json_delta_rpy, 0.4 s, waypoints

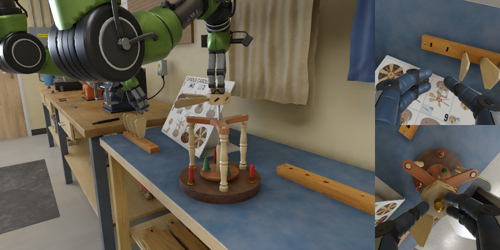R 502 -128 279, -1 0 -100, -88 -48 1, 24, tips 0 -21 145, 12 20 147, -12 20 147. L 545 300 163, 28 -23 -93, 13 97 -20, 17, tips 0 18 145, 12 -16 146, -12 -17 146. Base. Camera -72 -590 361, 68 69 -24, 71 -70 -3

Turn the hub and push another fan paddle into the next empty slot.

{"right": {"position": {"x": 0.2, "y": 0.0, "z": 0.0}, "thumb": {"thumb_x": 0.0, "thumb_y": 0.6, "thumb_z": 0.0}, "index": {"index_x": 0.0, "index_y": 0.0, "index_z": -0.1}, "middle": {"middle_x": 0.0, "middle_y": -0.1, "middle_z": -0.1}}, "left": {"position": {"x": 9.4, "y": 41.6, "z": -31.2}, "rotation": {"roll": 12.3, "pitch": -3.7, "yaw": -5.3}, "thumb": {"thumb_x": 0.0, "thumb_y": 0.0, "thumb_z": -0.3}, "index": {"index_x": 0.0, "index_y": -0.1, "index_z": 0.0}, "middle": {"middle_x": 0.0, "middle_y": 0.2, "middle_z": 0.1}}, "base": {"forward": 0.0, "left": 0.2, "turn_left": 0.0}}
